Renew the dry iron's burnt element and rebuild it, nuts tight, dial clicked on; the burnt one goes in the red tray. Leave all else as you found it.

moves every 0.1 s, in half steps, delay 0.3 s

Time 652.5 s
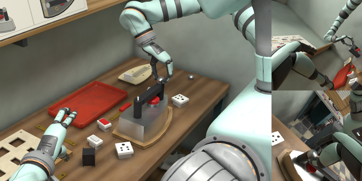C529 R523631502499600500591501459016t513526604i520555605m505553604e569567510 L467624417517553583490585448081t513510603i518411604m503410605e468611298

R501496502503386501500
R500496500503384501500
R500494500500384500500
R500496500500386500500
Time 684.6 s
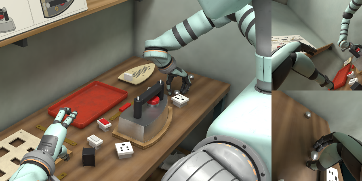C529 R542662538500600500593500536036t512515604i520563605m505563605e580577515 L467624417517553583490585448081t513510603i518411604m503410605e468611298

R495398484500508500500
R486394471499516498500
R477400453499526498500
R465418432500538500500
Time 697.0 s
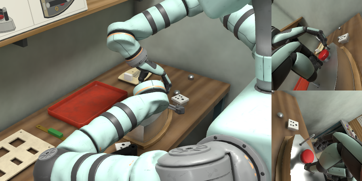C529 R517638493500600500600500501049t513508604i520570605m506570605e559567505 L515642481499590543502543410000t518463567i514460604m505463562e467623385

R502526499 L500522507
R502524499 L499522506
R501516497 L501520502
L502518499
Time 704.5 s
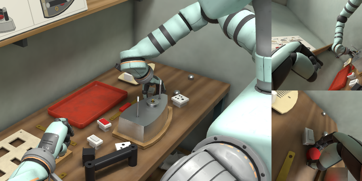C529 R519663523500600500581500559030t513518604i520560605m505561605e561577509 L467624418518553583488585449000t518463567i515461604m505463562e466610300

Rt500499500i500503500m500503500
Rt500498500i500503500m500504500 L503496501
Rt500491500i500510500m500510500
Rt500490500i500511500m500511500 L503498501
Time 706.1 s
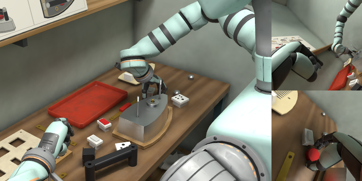C529 R519661523500600500581500559035t514521603i519568605m505568604e562575509 L467624418518553583488585449000t518463567i515461604m505463562e466610300

R501390494500502500500
R502380492t500498500
R501380487499504498500
R502382480499508498500
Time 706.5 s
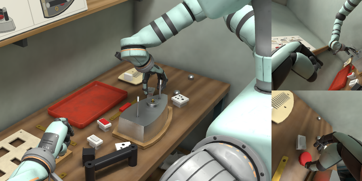C529 R519647523499600500581500559050t513508605i520570605m505570605e566565508 L467624419518553583488585449000t518463567i515461604m505463562e466610300

R500400467499512498500
R499430453499516498500
R498452437501522497500
R498460421502528499500
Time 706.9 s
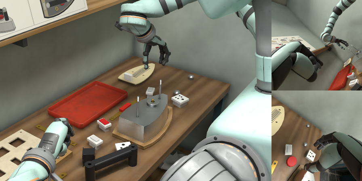C529 R519622519499600500583501556051t513508605i520571605m505571605e570551502 L467624418518553583488585449000t518463567i515461604m505463562e466610300

R497474419500528500500
R498492433497522499500
R500526451497516499500
R500568467499512498500
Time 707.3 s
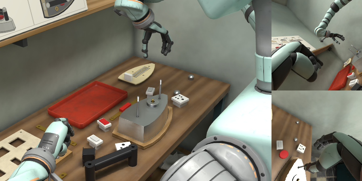C529 R518611504499600501591500540051t513508605i520571605m505571605e567546498 L467624418518553583488585449000t518463567i515461604m505463562e466610300

R502596480499508498500
R501606487498504501500e474578530
R503594493
R503572498498502501500
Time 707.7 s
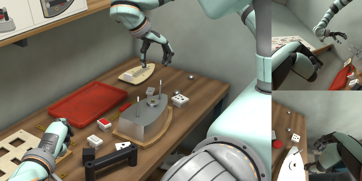C529 R517621495500600501595499530051t513507605i520571605m505571605e561555500 L467624418518553583488585449000t518463567i515461604m505463562e466610300

R503542498
R503516498
hold
hold
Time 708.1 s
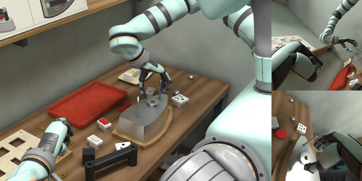C529 R517640493501600500596500528051t513507605i520571605m505571605e558566504 L467624418518553583488585449000t518463567i515461604m505463562e466610300

hold
hold
R503496501
hold
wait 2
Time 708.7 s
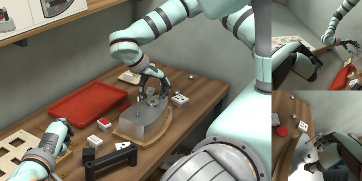C529 R517641493500600500596500528051t513507605i520571605m505571605e558566504 L467624418518553583488585449000t518463567i515461604m505463562e466610300

R503510501t500503500i500498500m500499500
R503524501t500510499i499495500m500495499
R503526501t500504500i500498500m500498500
R503522501501500502500t500499500i500501500m501500500
R502510499i500502500m500502500
hold
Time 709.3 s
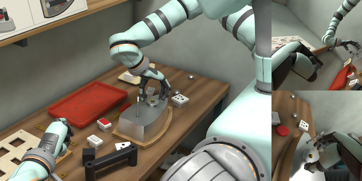C529 R517645493500600500596500528043t513512604i520568605m505568605e557569505 L467624418518553583488585449000t518463567i515461604m505463562e466610300

Rt500497500
R503502501m500501501
Rt500502500i500497500m500498501
Rt500509500i500492500m500492500
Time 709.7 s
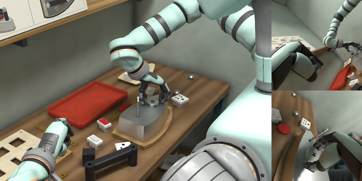C529 R517647493500600500596500528047t513509604i520569605m505569605e556570505 L467624418518553583488585449000t518463567i515461604m505463562e466610300

Rt500512500i500488500m500488500
Rt500512500i500488500m500488500
Rt500511500i500490500m500490500
Rt501507499i499497499m500498499
Rt501517495i499493498m500494497
Rt502525491i498489496m499490495
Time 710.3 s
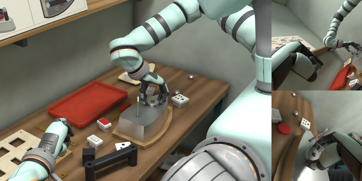C529 R518646493500600500596500528032t513517605i520561606m505561606e557570505 L467624418518553583488585449000t518463567i515461604m505463562e466610300

hold
R504496502494500499500t503525492i498485496m500486496 L503496501
R502486503488500500500
R502474503489500502500t503522494i498487497m500488497
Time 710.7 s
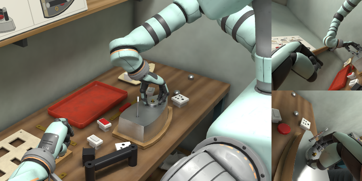C529 R517647493500600500596500528029t512519604i520560605m505560605e556570505 L467624418518553583488585449000t518463567i515461604m505463562e466610300

R504468500494500502500t503520495i498489498m499490497
R503464498t503522494i498488497m499489496
R502464499t503520495i499489498
R501474502t503518496i499490498m500491497
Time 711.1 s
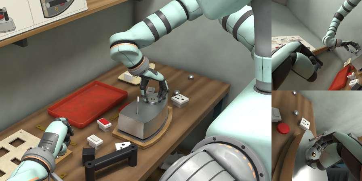C529 R518643494500600494596502528029t512518604i520560605m505560605e559568505 L467624419518553583488585449000t518463567i515461604m505463562e466610300

R503488501t503521494i499489497m500490496
Rt503524493i498488497m500489496
R502496499t503526491i498486496m500488495
R502494499
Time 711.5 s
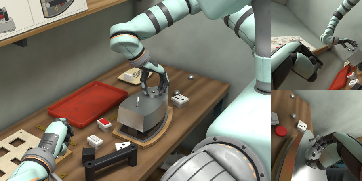C529 R518638494500600493596502528029t512518605i520560605m505559605e560565505 L467624418518553583488585449000t518463567i515461604m505463562e466610300

R502484499501500497500
R504472500
R504464500501498497500
R504458500
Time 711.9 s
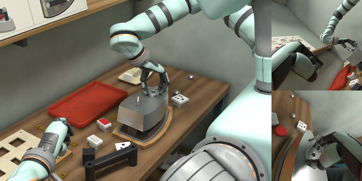C529 R518637494501600494596501528029t512518604i520560605m505559605e559564504 L467624418518553583488585449000t518463567i515461604m505463562e466610300

R503450498
R503442498
R502440499
R502442499
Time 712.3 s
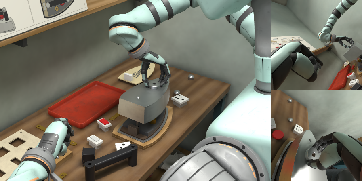C529 R518628493502600494596500529029t513518604i520560605m505559605e561558502 L467624418518553583488585449000t518463567i515461604m505463562e466610300

R502448499
R503458501
R503474501
hold
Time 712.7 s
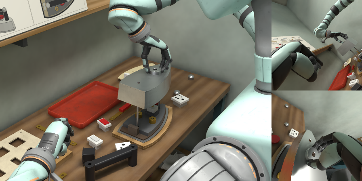C529 R518616493502600494596500529029t513518604i520560605m505559605e563551499 L467624418518553583488585449000t518463567i515461604m505463562e466610300

hold
hold
hold
hold
R503498498
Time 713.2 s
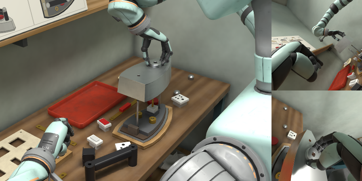C529 R518613493502600494596500529029t513518604i520560605m505559605e564549498 L467624418518553583488585449000t518463567i515461604m505463562e466610300

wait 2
R504496500
hold
R504494502
R506484513500498500500
R511474529500494500500
R518474559500488500500
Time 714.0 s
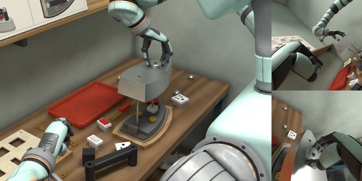C529 R518614493502600494596500529029t513518604i520560605m505559605e564549498 L467624418518553583488585449000t518463567i515461604m505463562e466610300

R524480587500482500500
R529488602501480502500
R532492610501478502500
R531496613502478499500
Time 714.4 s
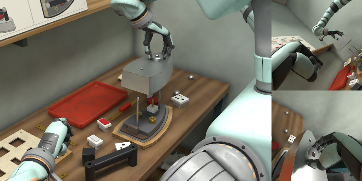C529 R520610503503600494594499535029t513518604i520560605m505559605e569546498 L467624418518553583488585449000t518463567i515461604m505463562e466610300

R530496611502478499500
R530496611503476501500e522528527
R530496611503476501500e524532527
R533498612503478501500e519536526
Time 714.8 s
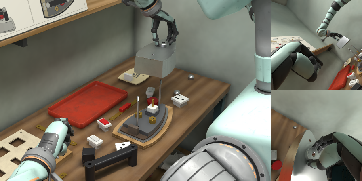C529 R527609527504600494587499550029t513518604i520560605m505559605e575546501 L467624419518553583488585449000t518463567i515461604m505463562e466610300

R532504610503478501500e513540525
R528528601503480501500
R525554588503482501500t501525492
R518578567503486501500
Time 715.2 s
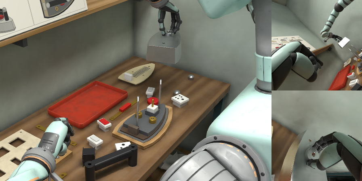C529 R533609551505600495577499564029t513518604i520560605m505559605e580554507 L467624419518553583488585449000t518463567i515461604m505463562e466610300

R512596545502490503500
R508604528502494503500
R507604515501496502500
R503586505
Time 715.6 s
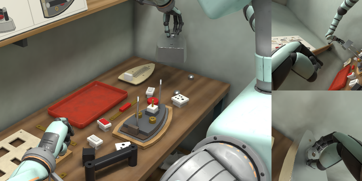C529 R538623569506600496569499572028t512518604i520559605m505559605e580565512 L467624419518553583488585448000t518463567i515461604m505463562e466610300

R502566499
R503546498
R501530497
R501512497
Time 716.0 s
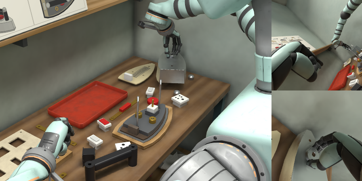C529 R538644573505600497567499574028t512518604i520559605m505559605e578575514 L467624419518553583488585448000t518463567i515461604m505463562e466610300

hold
hold
hold
Rt501513497i499493498m500494498
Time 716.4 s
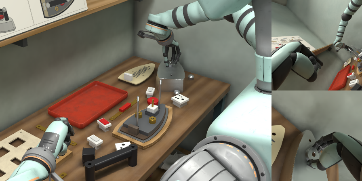C529 R538650573505600497567499574028t512518604i520559605m505559605e577578515 L468624418518553583488585449000t518463567i515461604m505463562e466610300

Rt501500500i500500501m500499500
R501498497t500499500i500501500m500501500
R501496497t500499500i500502500m500501500
R502496499t500498500i500502500m500502500
R502494499t500498500i500503500m500502500
R501490497t500491500i500509500m500509500
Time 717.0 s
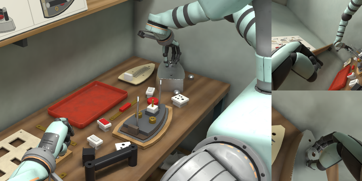C529 R538650573505600497567499574033t512516604i520561605m505561605e577578515 L467624419518553583488585449000t518463567i515461604m505463562e466610300

R502488496t500490500i500510500m500511500
R503478498t501492500m501508500
R502462496t501497500
R500430488500504500500
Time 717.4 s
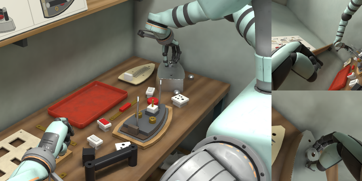C529 R538649572505600497567499574046t512510604i520569605m505568606e577577514 L467624419518553583488585449000t518463567i515461604m505463562e466610300

R496402479502510499500
R491396456502522499500
R484408430500536500500
R478438405501548502500
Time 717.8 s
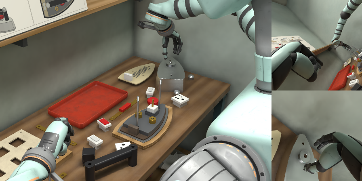C529 R538632569504600498571498570053t513507604i520572605m506572606e579569513 L467624419518553583488585449000t518463567i515461604m505463562e466610300

R475466388501558502500
R472484381500562500500
R471492379500562500500
R471494379498564501500
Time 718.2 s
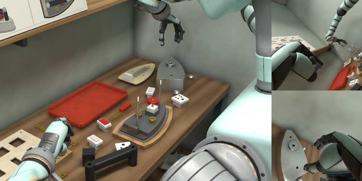C529 R533621551502600498590499544053t513507604i520572605m506572606e576560509 L467624418518553583488585449000t518463567i515461604m505463562e466610300

R473494378498564501500
R473496378500562500500
R472502381500562500500
R472520385499560498500
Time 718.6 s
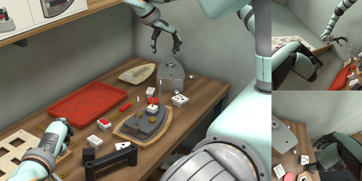C529 R526620525500600499600500499053t513507604i520572605m506572606e571558507 L467624418518553583488585449000t518463567i515461604m505463562e466610300

R476540395499556498500
R482568419498544501500e489588524
R490586447497530502500e491588520
R496580472498516501500e490568511
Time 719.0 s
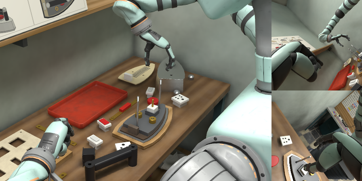C529 R520624501500600501590500457053t513507604i520572605m506572606e568567509 L467624418518553583488585449000t518463567i515461604m505463562e466610300

R501558487498506501500
R502530496
hold
hold
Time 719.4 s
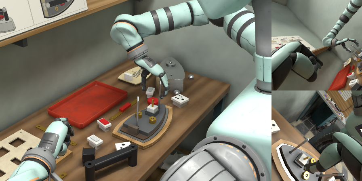C529 R518641494500600501583500445053t513507604i520572605m506572606e567582512 L467624419518553583488585449000t518463567i515461604m505463562e466610300

hold
R502502499t500504500i500497500m500497500
R502506499t500506500i500495500m500495500
R502508499m500495500
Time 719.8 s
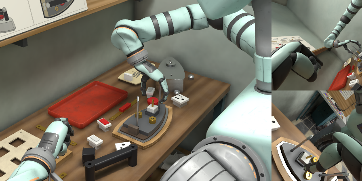C529 R518642493500600500583501444053t513507604i520572605m506572606e567583512 L467624418518553583488585449000t518463567i515461604m505463562e466610300

R502508499t500505500i500495500m500495500
R502506496i499498500m500498500
R502508496499500498500t500511498i499494499m500494498
R502516499t500502500i500498500m500498500
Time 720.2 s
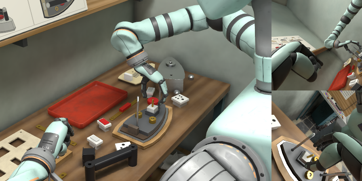C529 R518644493500600500583501445042t513512604i520567605m505567606e566584512 L467624418518553583488585449000t518463567i515461604m505463562e466610300

R503524501t500510498i500494499m500494498
R503524501t500496501i500501501m500502501
R502520499
Ri500503500
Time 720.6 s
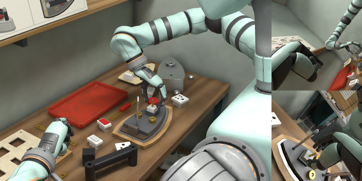C529 R518648493501600500583499445032t513518604i520563605m505563605e565586512 L467624418518553583488585449000t518463567i515461604m505463562e466610300

hold
hold
R503498501t500499500
Rt500504500i500498500m500497500
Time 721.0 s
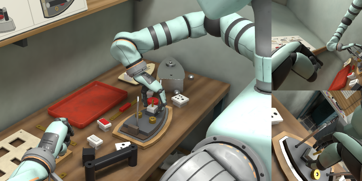C529 R518651493501600500583499444037t513515605i520564605m506565605e565588512 L467624418518553583488585449000t518463567i515461604m505463562e466610300

Rt500506500i500496501m500495500
Rm500495500
Rt500505500i500495500m500495500
Rt500504500i500494500m500495500
Rt500504500i500493500m500494500
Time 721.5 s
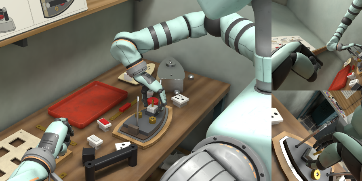C529 R518651493500600500583500445031t513518605i520562606m505561605e565588512 L467624418518553583488585449000t518463567i515461604m505463562e466610300

Rt499500500i500494500m500499500
Rt500503499i500498499m500498499
Rt500508498i500498499m500497499
R502498499t501513496i499496498m500495498
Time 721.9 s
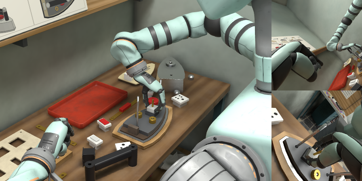C529 R518651493500600500583500445023t513521605i520557606m506557606e565588512 L467624418518553583488585449000t518463567i515461604m505463562e466610300

R502494499t501514497i499495499m500494498
R503478498t501513497i499493499m499493498
R503456498i499493498
R504430500
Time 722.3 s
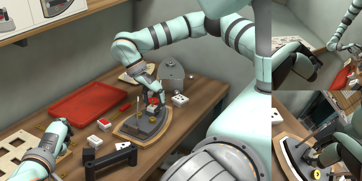C529 R518651493501600500583499445021t513523604i520556605m506557606e565588512 L467624418518553583488585449000t518463567i515461604m505463562e466610300

R506410501500502500500
R510396505500504500500
R516394511500508500500
R525416517500514500500
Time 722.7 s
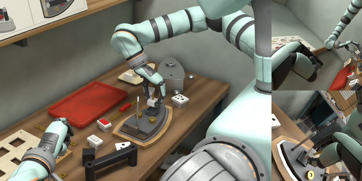C529 R518640493500600500583500444021t513523605i520556605m505556606e567580512 L467624418518553583488585449000t518463567i515461604m505463562e466610300

R535446525499520498500
R551478539499528498500
R565502551499536498500
R579514561500544500500
